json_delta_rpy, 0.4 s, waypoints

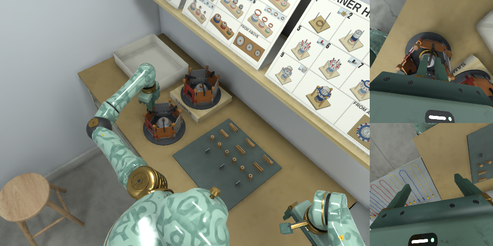R 402 -89 323, 0 0 -100, 0 100 0, 110. L 250 687 138, 0 1 -100, 76 65 0, 18. Base. Camera 21 -150 1169, 25 53 -81, 90 -45 -1

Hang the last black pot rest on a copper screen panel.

{"right": {"position": {"x": -0.1, "y": 0.0, "z": 0.1}}, "left": {"position": {"x": -24.7, "y": 4.8, "z": 23.3}, "rotation": {"roll": 0.0, "pitch": 0.1, "yaw": 0.0}}, "base": {"forward": 0.1, "left": -0.1, "turn_left": 0.0}}
